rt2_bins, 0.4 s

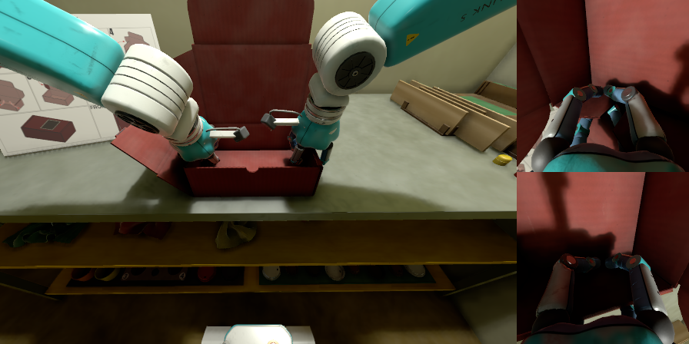R 470 -105 24, 28 1 -96, 67 -72 19, 13, tips 0 -14 119, 13 0 119, 0 13 119, -13 0 120. L 480 116 30, 59 1 -81, -57 -71 -42, 7, tips 0 10 124, 8 0 123, 0 -10 123, -7 0 123. Base. Head 0 43. Camera 158 0 269, 73 0 -68, 0 -100 0

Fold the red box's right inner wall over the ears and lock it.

0 128 128 128 129 130 127 255 128 128 128 128 128 128 128 128 128 129 128 126 109 137 167 127 184 125 205 128 137 128 138 128 128 128 119 128 117 128 128 128 128 128 128 128
